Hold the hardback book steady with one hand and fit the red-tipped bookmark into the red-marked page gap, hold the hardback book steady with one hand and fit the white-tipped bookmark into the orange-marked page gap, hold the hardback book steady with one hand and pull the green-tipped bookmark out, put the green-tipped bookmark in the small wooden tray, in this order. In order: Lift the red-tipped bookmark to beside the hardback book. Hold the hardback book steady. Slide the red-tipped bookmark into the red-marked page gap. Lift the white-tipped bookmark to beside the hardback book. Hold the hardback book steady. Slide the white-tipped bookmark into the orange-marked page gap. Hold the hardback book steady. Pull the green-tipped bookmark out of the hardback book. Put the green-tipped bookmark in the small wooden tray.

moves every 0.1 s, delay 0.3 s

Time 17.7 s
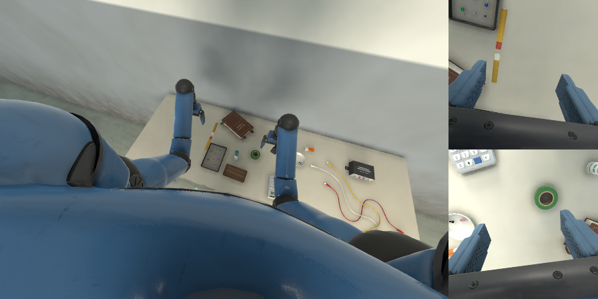C565 R564683340500600500404500527094e558648264 L459677380500600500404500527094e455643305

hold
B502503501
B507509503
B514518506
B520526509
B525533511
B528537512
R498500502 B530539513
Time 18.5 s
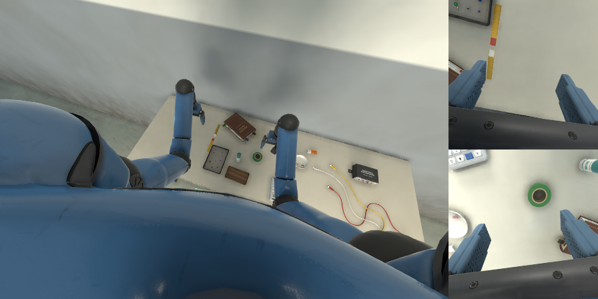C565 R563683341500600500404500527094e558648264 L458676381499600501404499527094e454643305

B529538513
L501498498 B527535512
B523530511
B518524509
B511516505
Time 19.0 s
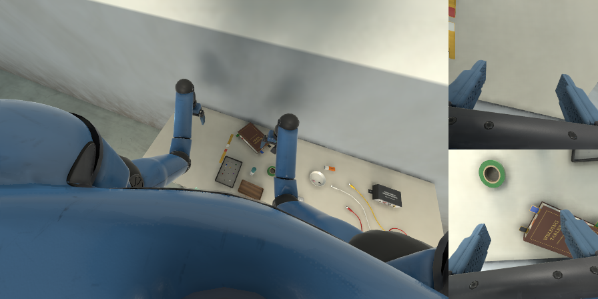C565 R564683339500600500404500527094e560648260 L459678380500600500404500527094e457643302

B505507502
hold
hold
hold
hold
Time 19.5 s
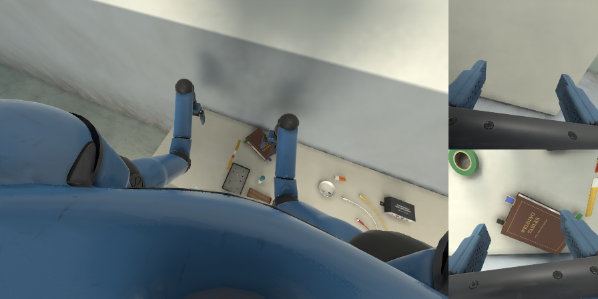C565 R565683339501600499404501527094e560648262 L460678380500600499404501527094e456643303

hold
hold
hold
hold
hold
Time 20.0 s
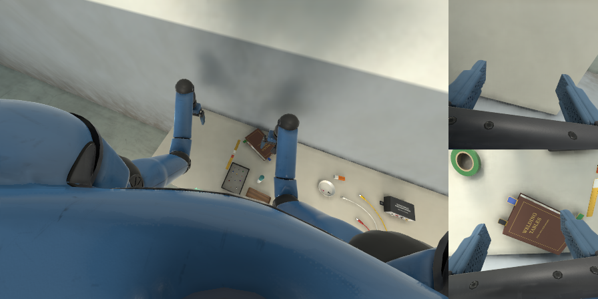C565 R564683340500600500404500527094e558648263 L459677380500600500404500527094e455643304

R501501499 L501501499
R500507500e500507500 L500507500e500507500
R499514501e500515500 L499514500e500515500
R499520501e500520500 L499521500e500520500
R500525500e500521499 L500526501e500521499
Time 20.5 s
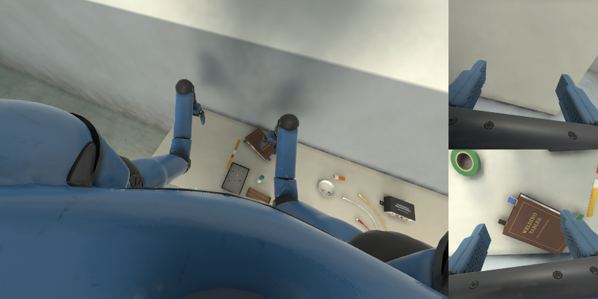C565 R564683340500600500404500527094e558648264 L459677381500600500404500527094e454643305

R500525499e500521498 L500525500e500521499
R500521499e500520500 L500520499e500520500
R500518500e500520500 L500517499e500520500
R500518500e500520500 L500519500e500520500
R500519500e500520500 L500520500e500520500
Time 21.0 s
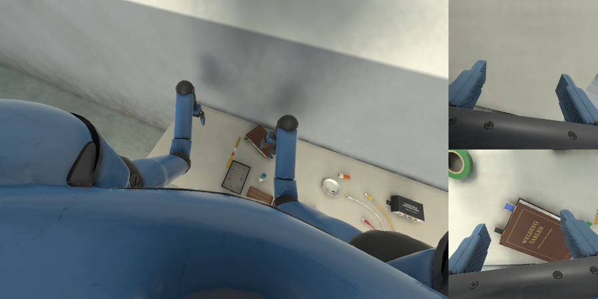C565 R564685340500600500404500527094e558647263 L459679380500600500404500527094e455642304

R500520500e500520500 L500520500e500520500
R500518500e500520501 L500517500e500520501
R500512500e500519502 L500512500e500518502
hold
hold
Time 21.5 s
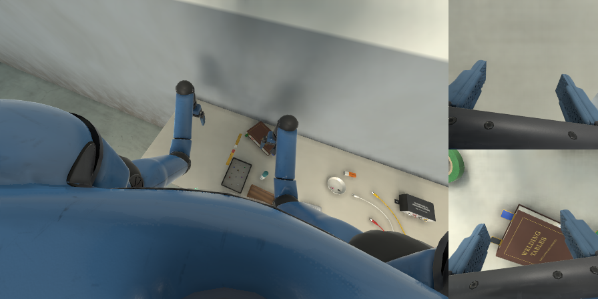C565 R564685340500600500404500527094e558647263 L459679380500600500404500527094e455642304

R500500499
hold
hold
R501502514500496500460 L508506496500513500472
R501504529500490500460 L517511491500527500500
